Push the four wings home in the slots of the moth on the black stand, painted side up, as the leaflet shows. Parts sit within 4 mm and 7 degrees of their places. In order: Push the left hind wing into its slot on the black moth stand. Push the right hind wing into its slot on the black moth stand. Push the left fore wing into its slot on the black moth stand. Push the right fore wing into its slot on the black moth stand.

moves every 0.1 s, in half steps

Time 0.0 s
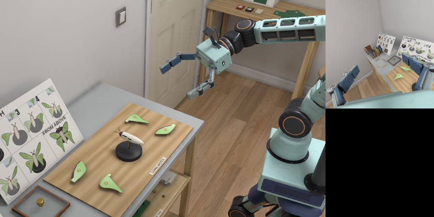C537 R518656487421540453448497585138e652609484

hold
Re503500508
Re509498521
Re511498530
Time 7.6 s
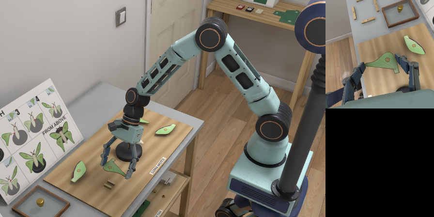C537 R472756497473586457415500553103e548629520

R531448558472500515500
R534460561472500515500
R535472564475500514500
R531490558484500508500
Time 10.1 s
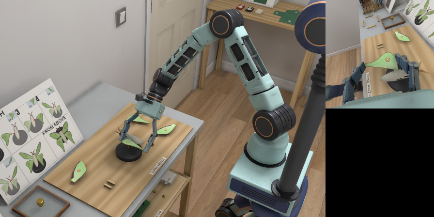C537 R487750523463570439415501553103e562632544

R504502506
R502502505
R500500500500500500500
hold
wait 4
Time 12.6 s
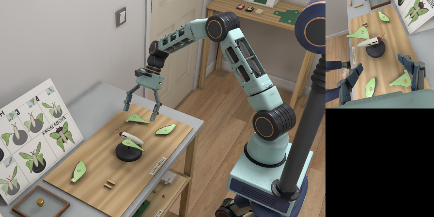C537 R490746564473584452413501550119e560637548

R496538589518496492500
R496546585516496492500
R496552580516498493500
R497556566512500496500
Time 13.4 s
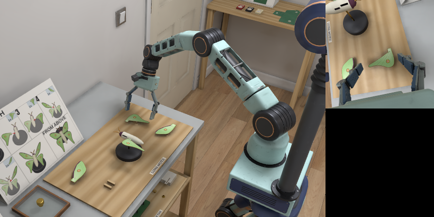C537 R489765590482592465412500547119e551656557

R499506502
hold
hold
hold
R499512497
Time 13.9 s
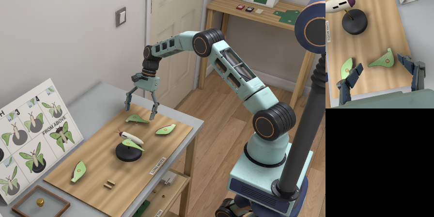C537 R489766590481592465412500547119e551657557

R499526497
R501532498501498498500
R500528500
R500520500
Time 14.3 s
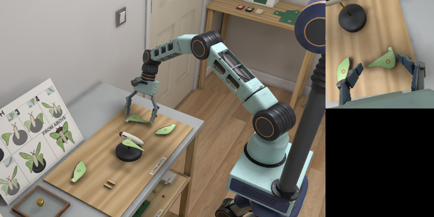C537 R489772590483592466411501546119e549660558

R500514500
hold
hold
R500500500500500500473
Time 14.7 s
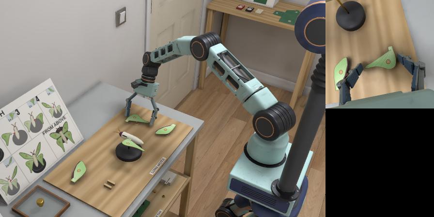C537 R489774590483592466411500546119e549661558

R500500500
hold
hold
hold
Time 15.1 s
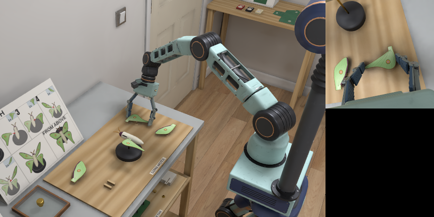C537 R489774590483592466411501546104e549661558

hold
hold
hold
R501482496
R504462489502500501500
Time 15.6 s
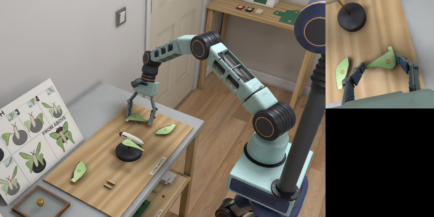C537 R489771590482592466411500546103e549660558

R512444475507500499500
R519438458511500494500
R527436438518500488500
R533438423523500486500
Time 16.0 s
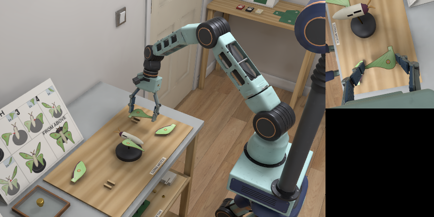C537 R494757579487596477412499547105e552642546

R535446413526500484500
R534456410526500483500
R529466406526498483500
R523474406523498486500
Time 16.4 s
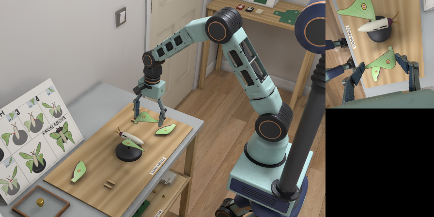C537 R501748558497600496412499547103e555624522

R511490420515500491500
R500502435509500495500
R494510457
R492508473501500498500
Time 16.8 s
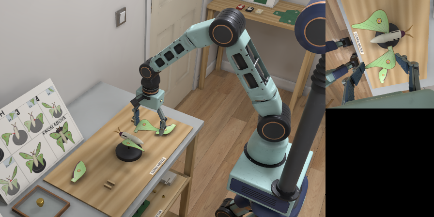C537 R501748546501600503412499547103e556620510

R493506486
R494504493498500499500
hold
hold
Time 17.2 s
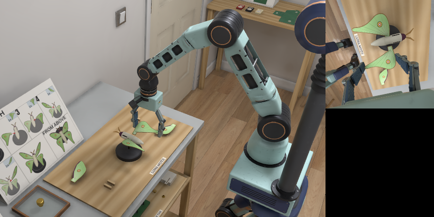C537 R499749545501600502412500547103e555620510

hold
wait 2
R501500498
hold
R500500496
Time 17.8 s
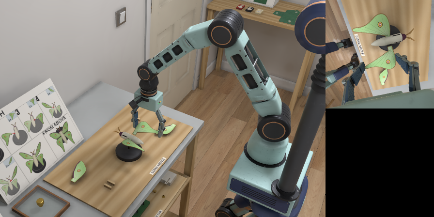C537 R500749544501600502412500547103e555620510

R498500495
R496502494
R496504494
R496504494
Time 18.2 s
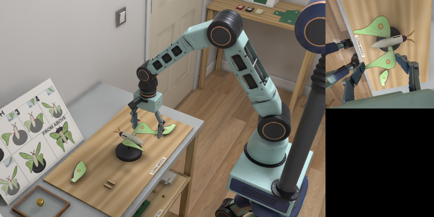C537 R499750543501600502412500547103e554621509

R497504492
R495504491
R495504491
R497504492
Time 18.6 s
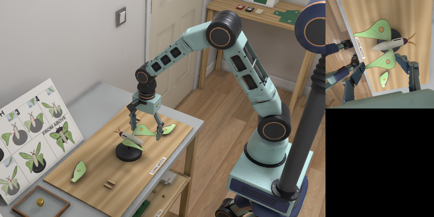C537 R498751541501600502412500547103e554621509

R498502495
R498502495
hold
R500500500
hold
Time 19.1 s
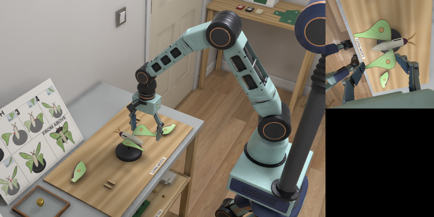C537 R498751541501600502412500547103e554621508

hold
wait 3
R501500498500500500515
hold
hold
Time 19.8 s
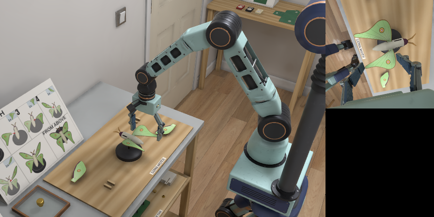C537 R498751541501600502412500547116e554621508

hold
hold
hold
R502486505
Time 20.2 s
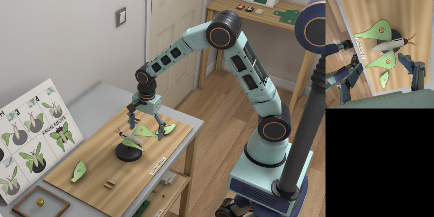C537 R498750541501600502412500547119e554621508

R507472514500500500489
R521468534503504497500
R533474552507510492467
R538486565513518490500
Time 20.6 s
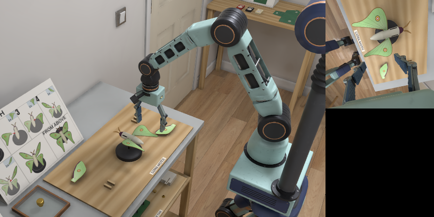C537 R503744550504600505414501552093e557619508

R543500569516522487465
R541514568519522486500
R537526562519522486500
R533542557519522486500
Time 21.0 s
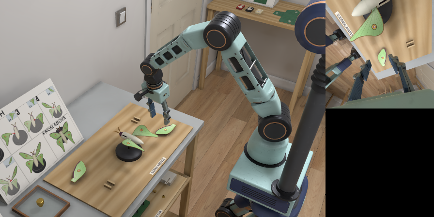C537 R512748564517597516425502566064e552622508

R530556549519522486500
R520562532515518489500
R510562519512512492500
R505546509506506496500
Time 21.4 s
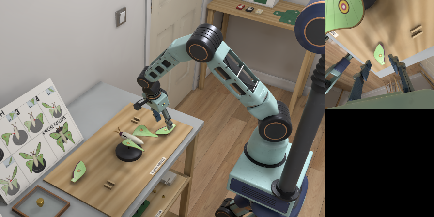C537 R516760570526594523433501574064e540633508

R501528503503502499500
R500514500
R499508497
hold
